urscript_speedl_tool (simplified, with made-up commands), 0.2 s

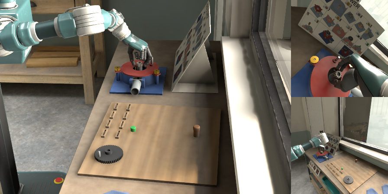R -48 826 1840, -1 100 1, 99 1 -10, 32, tips 15 23 125, 24 70 125, 6 70 125, -10 41 65, -21 39 59. Base. Camera 906, -1 47 88, 100 3 0

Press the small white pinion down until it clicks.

speedl(in_tool([0.001, 0.004, -0.018, 0.00, 0.00, 0.00]), a=5)
rq_move(169)
set_thumb([0.000, 0.000, 0.000])
set_index([0.000, 0.000, 0.000])
set_middle([0.000, 0.000, 0.000])
set_ring([0.000, 0.000, 0.000])
set_little([0.000, 0.000, 0.000])
set_base([0.000, 0.000, 0.00])
